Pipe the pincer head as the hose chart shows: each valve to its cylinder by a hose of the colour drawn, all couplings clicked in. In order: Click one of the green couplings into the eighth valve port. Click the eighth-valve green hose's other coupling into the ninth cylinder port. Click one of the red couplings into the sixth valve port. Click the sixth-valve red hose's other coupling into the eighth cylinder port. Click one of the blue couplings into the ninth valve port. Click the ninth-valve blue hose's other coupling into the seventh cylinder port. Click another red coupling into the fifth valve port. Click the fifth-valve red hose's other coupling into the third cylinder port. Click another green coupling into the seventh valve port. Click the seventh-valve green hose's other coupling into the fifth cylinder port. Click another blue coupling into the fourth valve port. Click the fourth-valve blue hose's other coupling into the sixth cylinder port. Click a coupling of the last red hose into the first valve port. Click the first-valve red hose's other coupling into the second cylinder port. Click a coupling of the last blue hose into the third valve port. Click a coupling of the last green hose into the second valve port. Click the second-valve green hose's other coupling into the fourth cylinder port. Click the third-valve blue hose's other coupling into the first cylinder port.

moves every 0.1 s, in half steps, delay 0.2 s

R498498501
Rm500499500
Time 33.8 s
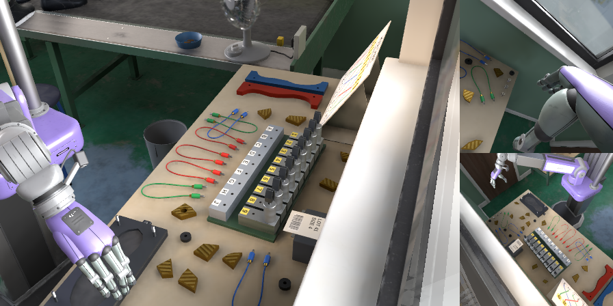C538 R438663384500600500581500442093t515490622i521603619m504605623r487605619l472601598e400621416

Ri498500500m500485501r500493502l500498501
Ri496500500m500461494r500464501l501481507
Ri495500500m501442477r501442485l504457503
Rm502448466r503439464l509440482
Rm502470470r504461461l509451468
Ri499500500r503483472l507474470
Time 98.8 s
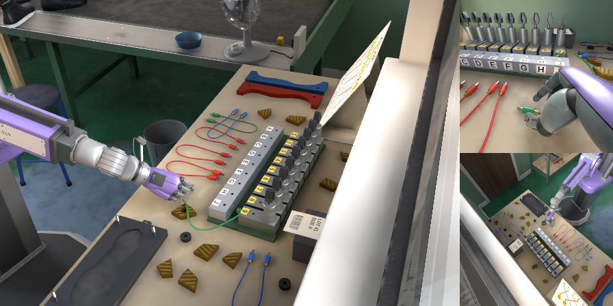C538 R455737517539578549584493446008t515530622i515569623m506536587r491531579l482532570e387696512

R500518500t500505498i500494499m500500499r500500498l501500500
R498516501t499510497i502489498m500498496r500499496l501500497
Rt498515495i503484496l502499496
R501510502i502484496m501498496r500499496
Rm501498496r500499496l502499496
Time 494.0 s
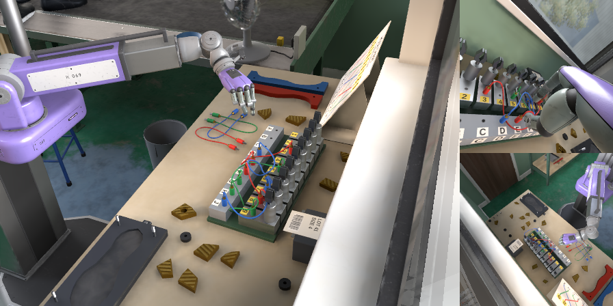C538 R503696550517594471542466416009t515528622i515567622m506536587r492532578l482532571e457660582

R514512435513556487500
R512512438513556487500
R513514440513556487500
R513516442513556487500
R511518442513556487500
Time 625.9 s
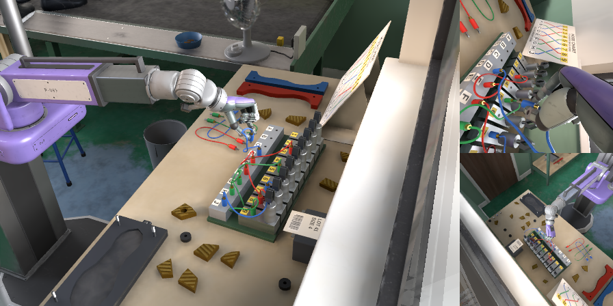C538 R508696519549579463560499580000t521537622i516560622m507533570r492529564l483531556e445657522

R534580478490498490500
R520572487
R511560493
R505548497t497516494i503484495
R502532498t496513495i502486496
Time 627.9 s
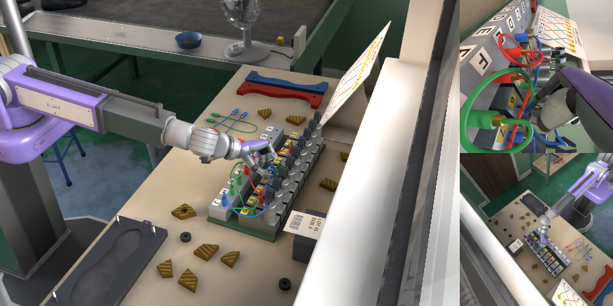C538 R518722513562571468558485580000t515536622i516560622m507533573r492529566l483531558e449685515

hold
R498498500t501506499i501495498
Rt500495502i500501500m499503512r499501510l500501511
Rt500498502i500498499m499504514r499502512l499502512
Rt500501502i500501501
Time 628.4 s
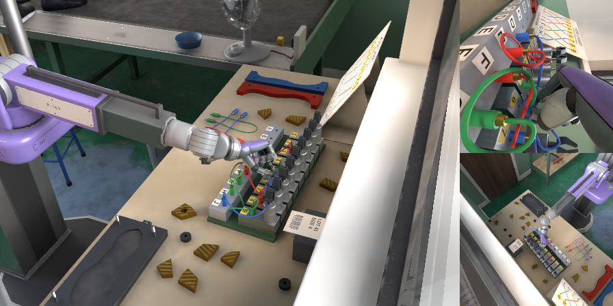C538 R518722513562571468558485580000t515542620i517554620m507533575r492529568l483530560e449685515

Ri499509502
Rt500505500i499508502
Rt500506499i500503500
Rt499507499i500496499
Ri500498499
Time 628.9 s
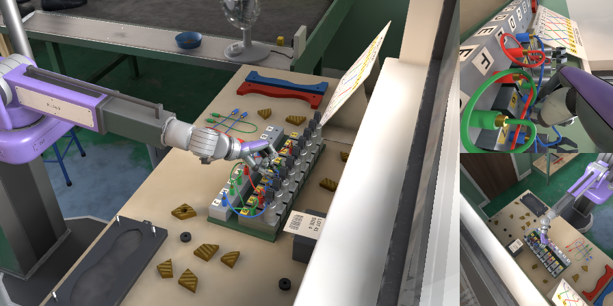C538 R518722513562571468558485580000t516541623i516561622m506537586r491532578l482532570e449685515

Rt499506499i499505501
hold
Ri499506501
Ri500502500
hold
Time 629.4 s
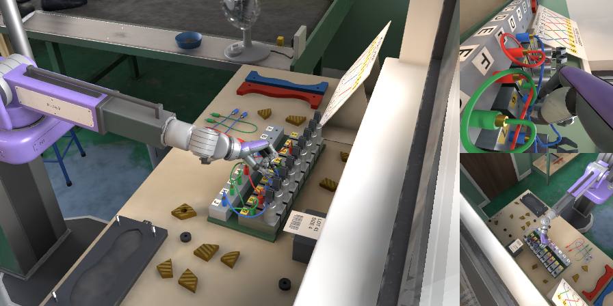C538 R518722513562571468558485580000t516542624i516563622m506538587r491532578l482532570e449685515

Ri500501500
Ri499503500
Ri499503501
hold
Rt499503498
Ri501497499
Rt499502498i501495499
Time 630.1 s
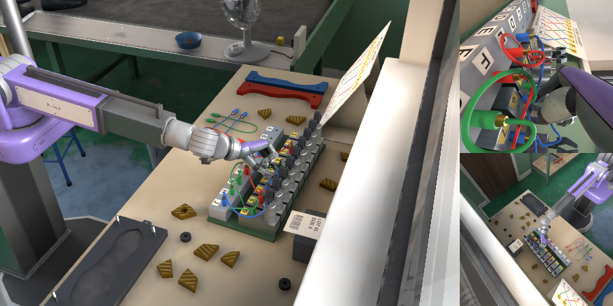C538 R518722513562571468558485580000t516543623i515566623m506538587r491532578l482532570e449685515

Rt499501499i500498500
Rt499500499i499503500
Ri500502500
Ri500498500
Rt499500500i500498500
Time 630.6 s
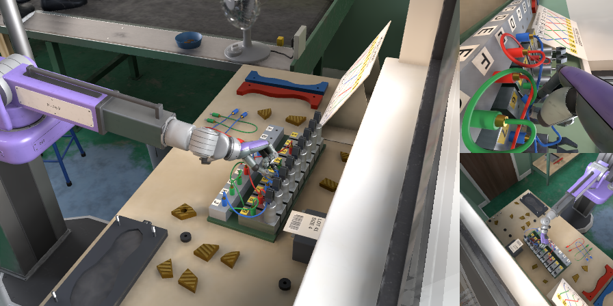C538 R518722513562571468558485580000t516541622i516564622m506537586r491532578l482532570e449685515

Ri500501500
Ri500499500
Ri501496499
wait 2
Ri499504501
Ri499505501
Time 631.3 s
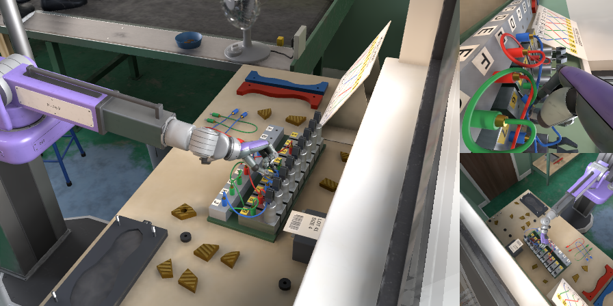C538 R518722513562571468558485580000t516540623i517559621m506537586r491532578l482532570e449685515

Rt499501499
Ri500499500
Ri500496499
Rt499500500i500495499
hold
Ri499503501
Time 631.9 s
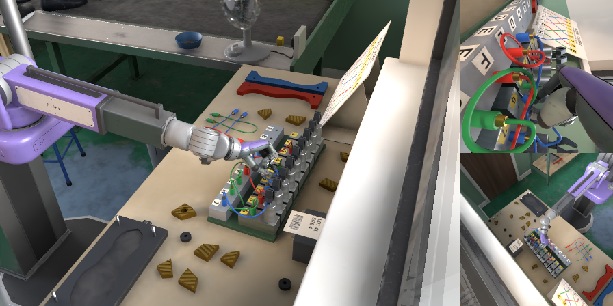C538 R518722513562571468558485580000t516540622i516559622m506537586r491532578l482532570e449685515

Ri500502501
Ri500498500
hold
Ri501496499
R496494501i501496499
R488486503
R481472506501500504500i500499500
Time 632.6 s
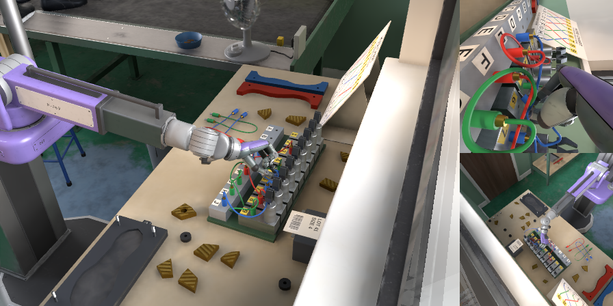C538 R518722513562571468558485580000t515540623i517557621m506537586r491532578l482532570e449685515

R477454505503500512500
R477440505503500524500t500496499i499505501
R480430501506502536500t500493499i499508501
R485432495507502539500t500491500i499509502
R490442492505502532500i499506501
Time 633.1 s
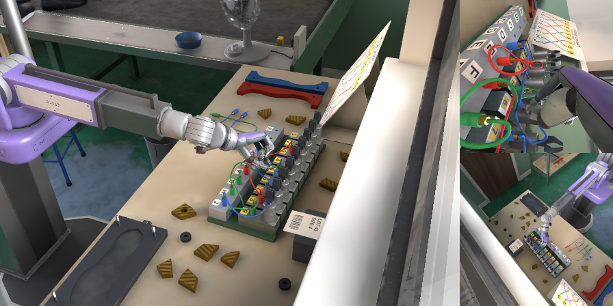C538 R512711515551580470560492579000t515537622i516559622m506537587r491532578l482532570e449671515

R494460491503502520500
R497478495500500510500
hold
R498496500
hold
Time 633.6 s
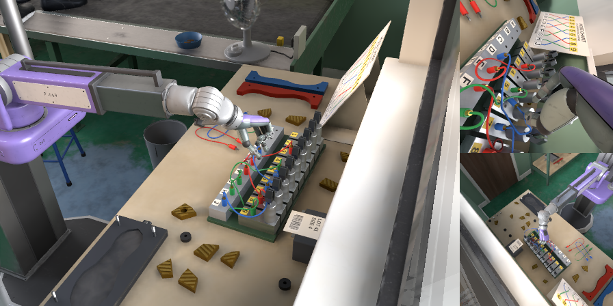C538 R511703514537588471561500579006t515530622i515565623m506537587r491532578l482532570e454659513

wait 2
R503504493503502487500t500502500i500499500
R506512488506502474500i500498500
R507516484507502466500
R507518484506502462500
R507520484506502462500
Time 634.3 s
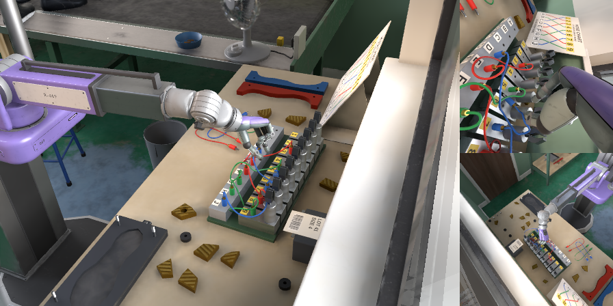C538 R512704512546584473562491578004t515532622i515564622m506537587r491532578l482532570e450665512

R507520484506502462500
R509522484506502464500
R509522484507504466500
R509520486503504477500
R508516488502502489500
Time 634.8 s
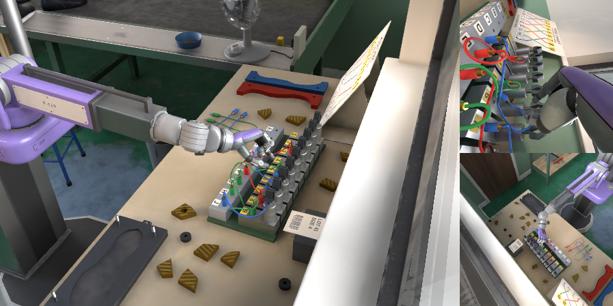C538 R516709509570567476557468576003t515532622i516563622m506537587r491532578l482532570e443682508

R505510493
hold
hold
hold
R500498500508506500500
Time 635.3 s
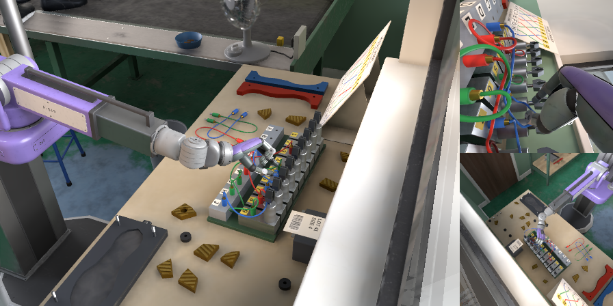C538 R517712507575562476555463575003t515532622i516563622m506537587r491532578l482532570e443686507

R504502499517512502500
R506504499519514504500
R505506497517512504500
R505506497511508502500
R504506499
R502502500
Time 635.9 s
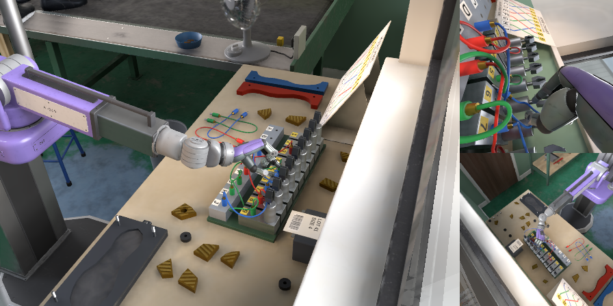C538 R519714506571567477562455564003t515532622i516563622m506537587r491532578l482532570e445687508

hold
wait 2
Rt500504500i501497500
Rt500505499i501495499
Rt500505500
Rt499505500i500496499
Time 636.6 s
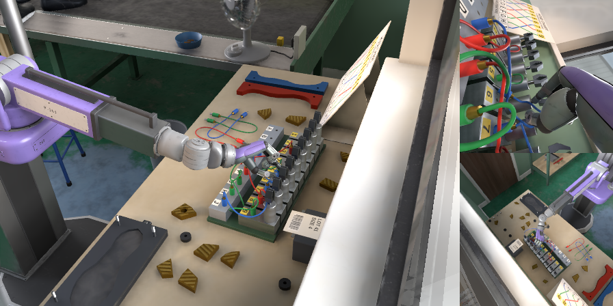C538 R519714506571567477563455564000t515535622i516561622m506537587r491532578l482532570e445688508

Ri500499500
Rt500505500i499505501
Rt500505500i500502501
Rt500506500i500498500
Rt500506499i501496499
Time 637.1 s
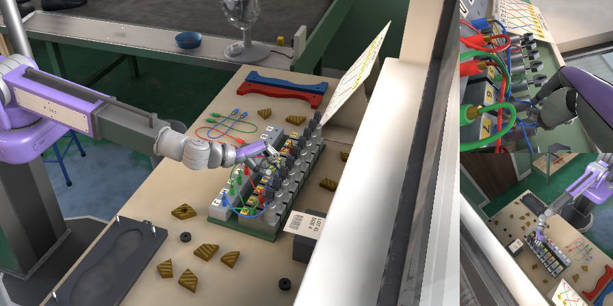C538 R519714506571567477563455564000t515540623i516561622m506537587r491532578l482532570e445688508

Rt500507499i501495499
Rt500508498
Ri500498500
Ri500496499
Ri500495499
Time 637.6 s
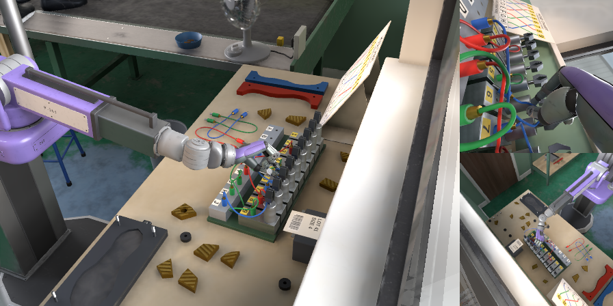C538 R519714506571567477563455564000t516541624i517558621m506538588r491532578l482532570e445688508

hold
hold
Ri501496499
hold
Rt500503498
Ri500496499
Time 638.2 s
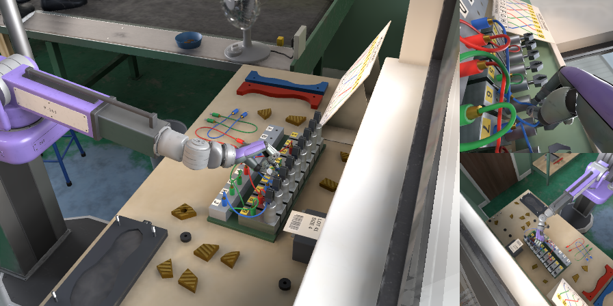C538 R519714506571567477563455564000t516541624i517556621m506538587r491532578l482532570e445688508

hold
Rt499503499i500496499
Ri501496499
hold
Ri501496499
Ri500496499
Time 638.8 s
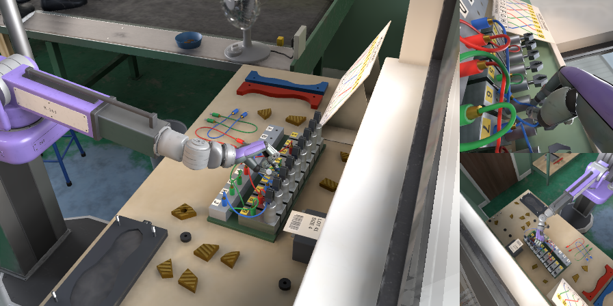C538 R519714506571567477563455564000t516539623i517554621m506537587r491532578l482532570e445688508

Ri500496499
hold
Ri501496499
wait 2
Rt500513495i501491497m500499499
Rt504531483i505474487m500498496r500499496l501499498
Rt507544469i509461473l502499496
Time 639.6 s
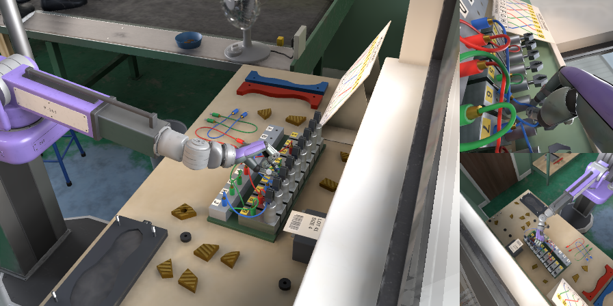C538 R519714506571567477563455564000t516539623i517553620m506537587r491532578l482532570e445688508

Rt508546465i510458468m500498496r500499496
Rm501498496r500499496l502500496
Rm501498496r500499496l501500496
Rm501498496r500499496
Rm500498496r500499496l501499496
Rt508545465m500498496r500499496l501500496
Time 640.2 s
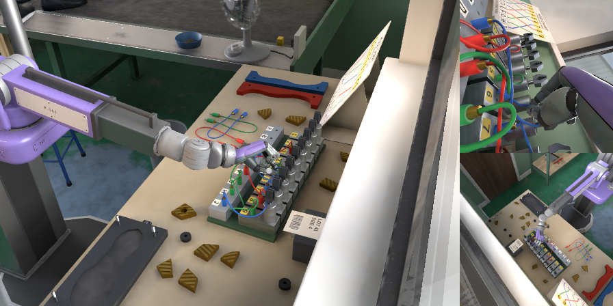C538 R519714506571567477563455564000t516542622i518552620m506537584r492530571l483531562e445688508

Rm500498496r500499496l501500496
R498496498m500498496r500499496
R497490497m500499496r500500496l500500498
R499482496m501499496r500500496
R499476494m501499496
R499468494m501499496r500500497
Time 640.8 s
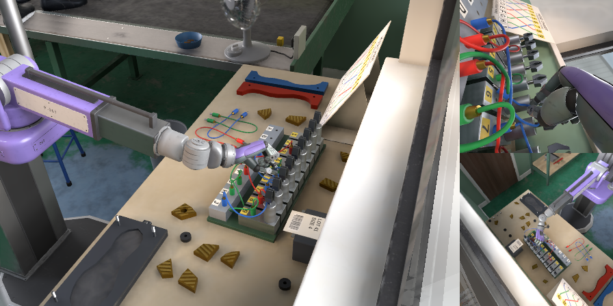C538 R519713506571567477563455564000t516542622i517552620m506536581r492529566l483531557e445686508

R495458497m500499496
R494450501m500499496
R493448506m500499496
R494448510m500499496
R495464507m500499496
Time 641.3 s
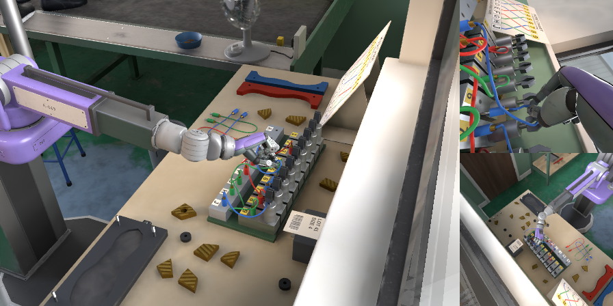C538 R519704506571567477563455564000t516542622i517552620m506535577r492528564l483531556e444678508

R497484503t508545466
Rm500499497
Rm500499498
Rm500499498
Rm500499498
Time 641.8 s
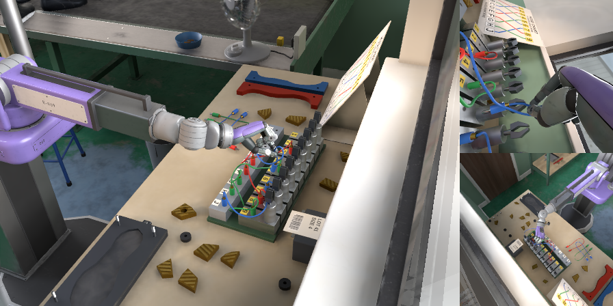C538 R518699507571567477563455564000t516543622i517552620m507534572r492528564l483531556e444675508

hold
hold
hold
hold
hold
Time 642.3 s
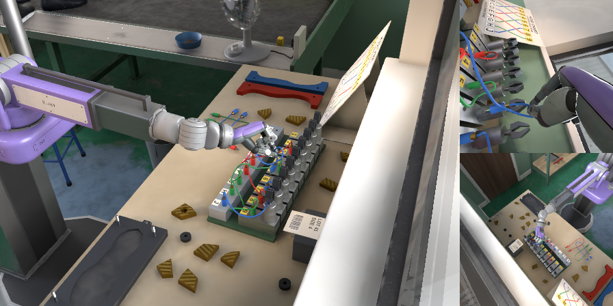C538 R518699507571567477563455564000t516543622i517552620m506533571r492528564l483531556e444675508

R499502504499500494500
R500508508500500490500
R498516511500500484500i510458468
R498520511500500482500
R496524509500500482500
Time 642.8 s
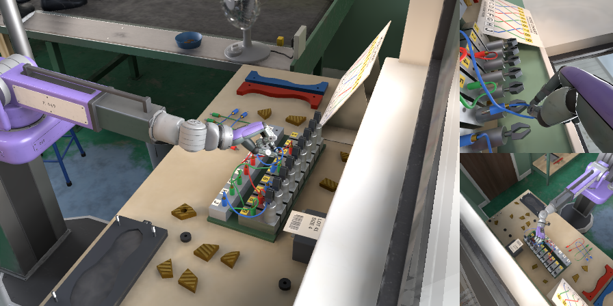C538 R519701508575562477560451564000t516543622i517552620m506533571r492528564l483531556e443679510

R494524508500500484500
R495518503500500490500
R498512500
hold
hold
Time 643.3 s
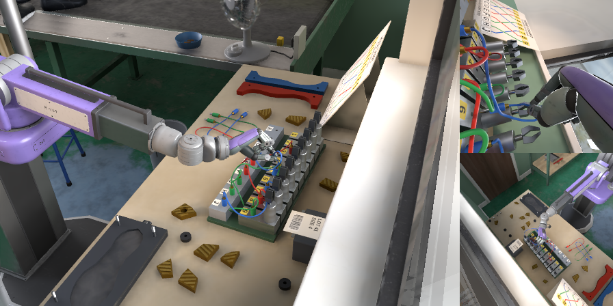C538 R519706510581554477554445564000t516543622i517552620m506533571r492528564l483531556e441688511

hold
hold
hold
hold
hold
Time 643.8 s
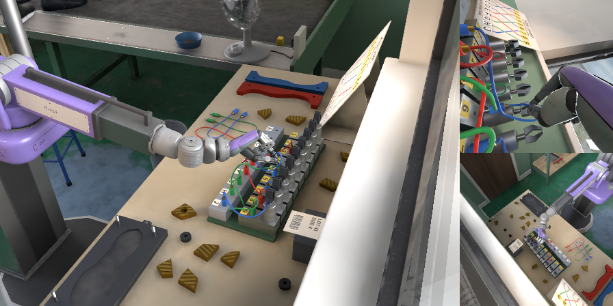C538 R519706510581554477554445564000t516543622i517552620m506533571r492528564l483531556e441688511

hold
R498504498500500498500
R498508498499500496500
R498508498
R498506500
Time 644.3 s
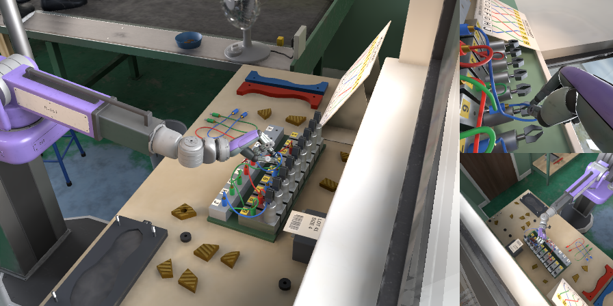C538 R519707509582553477554445564000t516543622i517552620m506533571r492528564l483531556e441689511

hold
hold
hold
hold
R500498500
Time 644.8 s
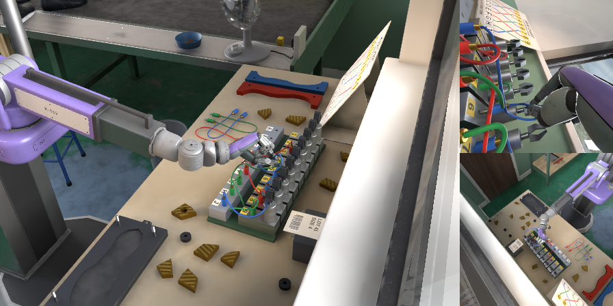C538 R519708510582552477553445564000t516543622i517552620m506533571r492528564l483531556e441690511

R500500500
R500504500
R498504500
R498502500
hold
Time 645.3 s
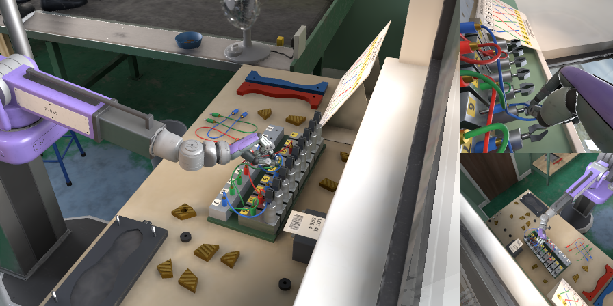C538 R519709510582552477553445564000t516543622i517552620m506533571r492528564l483531556e441691511

hold
hold
R495498497
R493498497i510458468
R491498498502500498500
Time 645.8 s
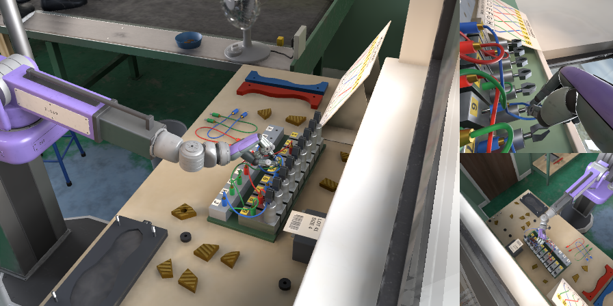C538 R519709510582552477553445564000t516543622i517552620m506533571r492528564l483531556e441691511

R490500500501500496500
R490502500
R492502500499500496500
hold
hold
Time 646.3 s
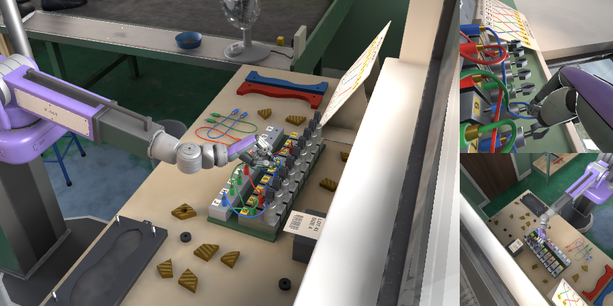C538 R517710510583551477552443564000t516543622i517552620m506533571r492528564l483531556e439693511

hold
R493496497
R489496498502500498500
R487496499501500496500
R487498497501500494500
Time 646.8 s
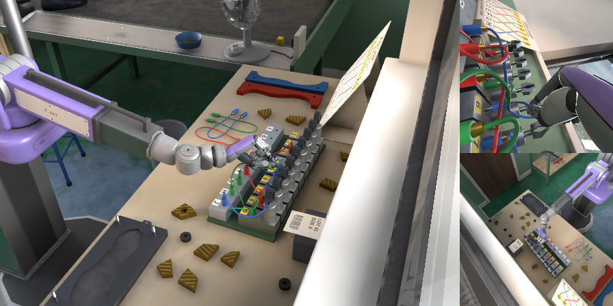C538 R516709509584549477551442564000t516543622i517552620m506533571r492528564l483531556e438693511

R487498497499500494500
R487500497
R490500500500500498500
hold
hold
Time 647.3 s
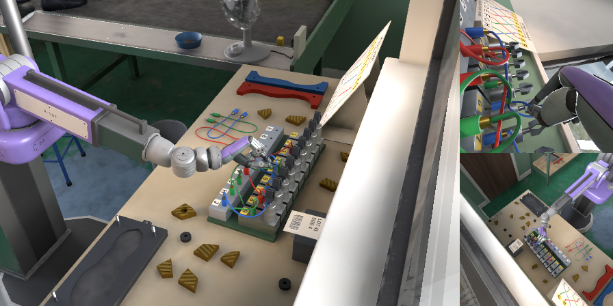C538 R514710509585547477549441564000t516543622i517552620m506533571r492528564l483531556e436695511

hold
R495498497500500498500
R491500496
R487502495501500496500
R487502497
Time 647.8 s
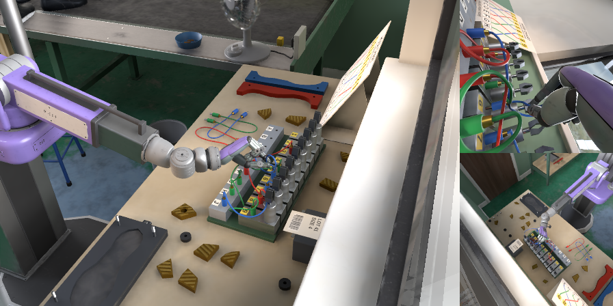C538 R513710509586546477549441564000t516543622i517552620m506533571r492528564l483531556e435695511

R491502498
R494502499
hold
hold
Ri510458468
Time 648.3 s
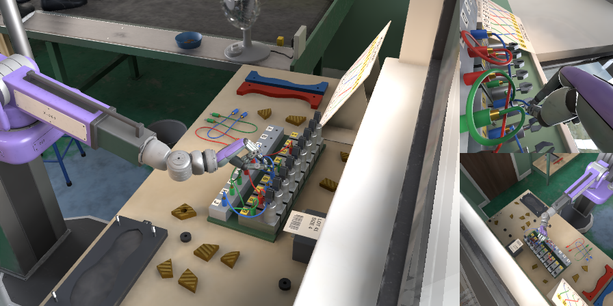C538 R511710508587545477548440564000t516543622i517552620m506533571r492528564l483531556e433697510

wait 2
Rt507541471i509461473m500499501r500501500l500500502
Rt503524486i504477489m500500506r500501505l501499505
Rt500500497i500501500m500502512r500501506l500500509
Rt499491500i498509502m500503513r499502511l499502512
Rt499491500i498512503m500503510
Rt499492501i498511502m500501505r499502506
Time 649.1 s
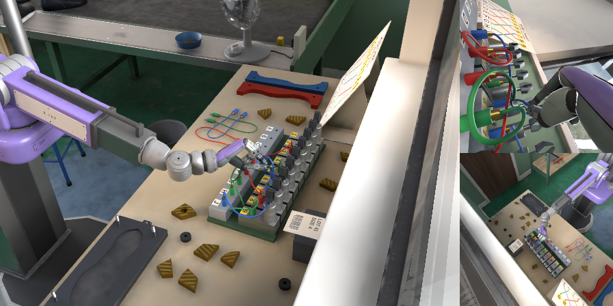C538 R511711508586545477548440564000t515539621i517554620m506534580r492530572l483531564e433697510

Rt500497500i500503500m500501503
Ri500499500r500500501
R502496500l501500501
R507494503t500501500
R509492504
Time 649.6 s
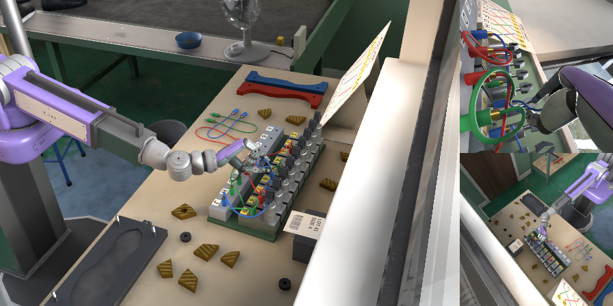C538 R511711508586545477548440564001t515533622i516562622m506536586r491532578l482532570e433697510

Rl500500501
hold
hold
R491496504497500503500t500499500
R486494509491500506500
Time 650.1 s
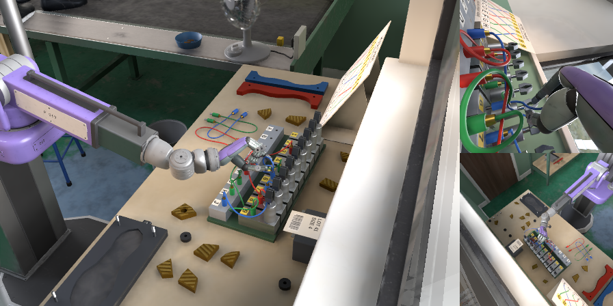C538 R513710509586545477548440564000t515534622i516562622m506536587r491531579l482532570e435696511

R489494513483502516500
R495496513477502524500
R499500515473502527500
R501502514472502529500
R504506516472502529500
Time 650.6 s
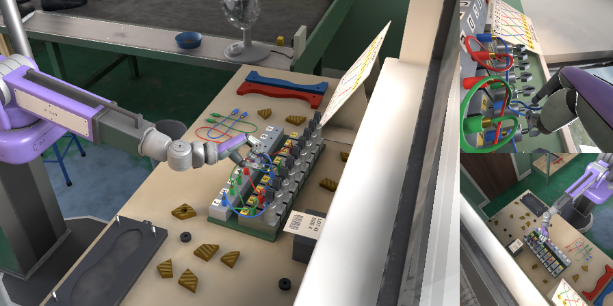C538 R511710511580551470555455570001t515533622i516562622m506536587r491531579l482532570e434688515

R506506515472502529500
R510510516472502529500
R511510514473502527500
R511514514478500521500
R510512510485500514500
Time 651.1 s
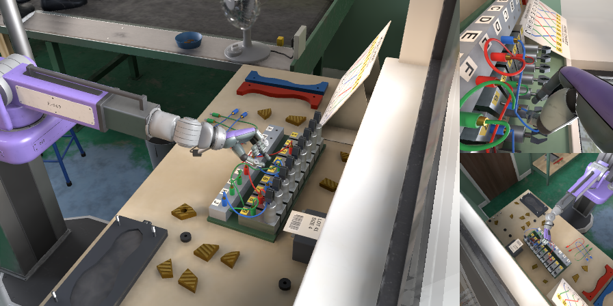C538 R513713515565561454564491577001t515533622i516562622m506536587r491531579l482532570e441680524

R508506506
hold
R498498500
hold
hold
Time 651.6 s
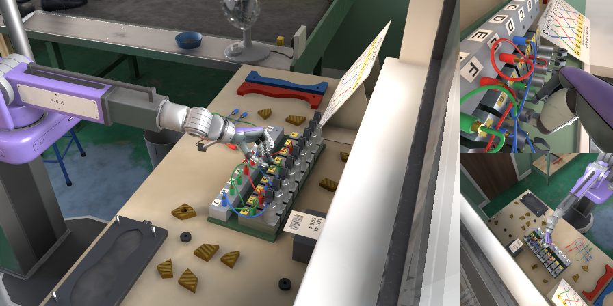C538 R515715516561561449564500577001t515533622i516562622m506536587r491531579l482532570e444679527

R496492491506508499500
R494488485512516497500
R494484481518522496500
R496486481521526495500
R497486478521528495500
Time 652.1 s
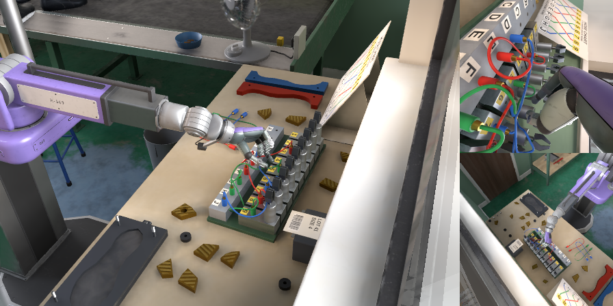C538 R514713515558563449569495572001t515533622i516562622m506536587r491531579l482532570e444678526

R497488480521530495500
R497490480521530493500
R497490478521528493500
R499490478521528493500
R500490475521528495500
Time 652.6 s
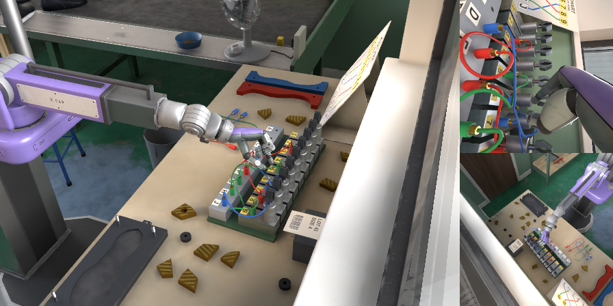C538 R514711510548571448584480550001t515533622i516562622m506536587r491531579l482532570e443677526

R499494478516522496500
R500494482510514498500
R497496488
R499496494502502498500
R498498498
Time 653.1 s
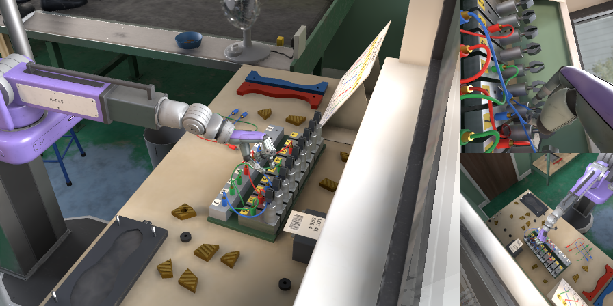C538 R514710505541577451591471531001t515533622i516562622m506536587r491531579l482532570e444676525

hold
hold
R499500496500488500500i500501500
R502504491498474498500
R506504488497466495500
